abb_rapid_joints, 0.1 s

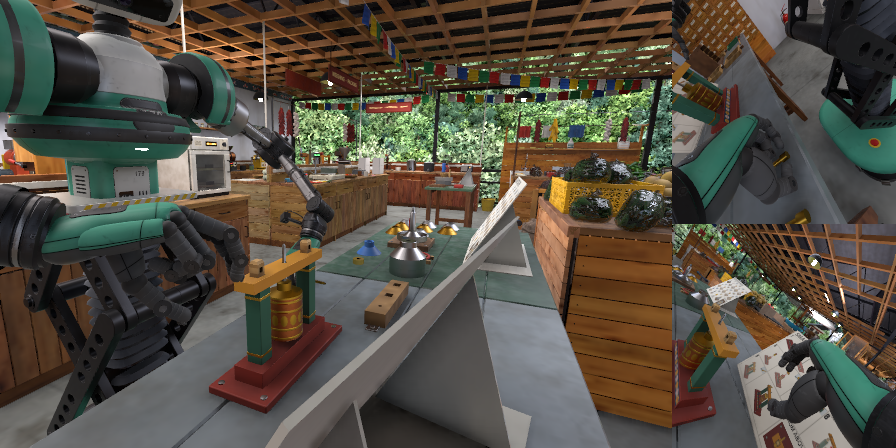R joints -6 51 1 107 110 -42 -64, 466 -240 198, 38 45 -81, 52 62 59, 50, tips 15 14 124, 23 79 125, 6 79 125, -10 40 66, -21 39 59. L joints 12 67 -49 107 95 -49 -79, 289 219 -1, 1 -1 -100, 4 100 -1, 11, tips 18 -28 106, 18 -66 108, 6 -44 74, -10 -40 66, -21 -39 60. Torso joints 355. Base. Camera 730 -495 336, -41 89 -19, 91 42 1
T_ROB_R: MoveAbsJ [-6.1,50.9,1.3,106.8,110.2,-42.4,-64.2], vmax, fine, tool0;
T_ROB_R: g_MoveTo 50.2;
T_ROB_R: Set_thumb [14.7,14.0,124.4];
T_ROB_R: Set_index [23.4,79.0,125.5];
T_ROB_R: Set_middle [6.4,79.4,125.0];
T_ROB_R: Set_ring [-9.7,39.8,65.9];
T_ROB_R: Set_little [-21.0,39.0,59.4];
T_ROB_L: MoveAbsJ [12.1,67.0,-48.8,106.8,95.4,-48.6,-78.8], vmax, fine, tool0;
T_ROB_L: g_MoveTo 11.5;
T_ROB_L: Set_thumb [17.5,-28.1,106.5];
T_ROB_L: Set_index [17.8,-65.7,107.9];
T_ROB_L: Set_middle [6.2,-43.6,74.4];
T_ROB_L: Set_ring [-9.8,-40.2,66.4];
T_ROB_L: Set_little [-21.4,-39.1,59.8];
Set_torso [355.0];
Set_base [0.0,0.0,0.0];

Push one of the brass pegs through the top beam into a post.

T_ROB_R: g_MoveTo 49.8;
T_ROB_R: Set_thumb [14.6,14.1,124.4];
T_ROB_R: Set_ring [-9.8,39.9,65.7];
T_ROB_R: Set_little [-20.9,39.6,58.6];
T_ROB_L: MoveAbsJ [12.0,66.7,-48.8,106.4,95.4,-48.6,-79.1], vmax, fine, tool0;
T_ROB_L: g_MoveTo 11.4;
T_ROB_L: Set_thumb [17.6,-28.1,106.5];
T_ROB_L: Set_index [17.6,-66.2,107.7];
T_ROB_L: Set_middle [6.2,-43.6,74.8];
T_ROB_L: Set_ring [-9.9,-40.6,66.3];
T_ROB_L: Set_little [-21.1,-39.3,59.3];
Set_base [0.1,0.2,0.0];
